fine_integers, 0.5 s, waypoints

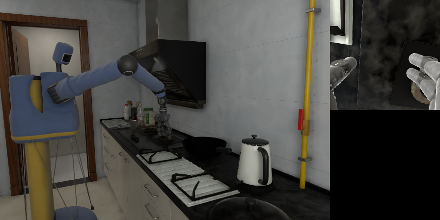R 797 -325 102, 5 -1 -100, -18 98 -2, 94, tips 0 -64 177, 15 53 178, -15 53 178. Base. Camera 243 -1937 496, 32 94 -12, 94 -33 -2
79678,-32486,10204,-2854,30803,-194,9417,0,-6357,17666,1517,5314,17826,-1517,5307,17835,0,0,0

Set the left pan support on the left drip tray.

75479,-43006,11206,-8344,29525,207,5528,0,-4424,17676,1517,3033,17832,-1517,3057,17841,-3,-3,2
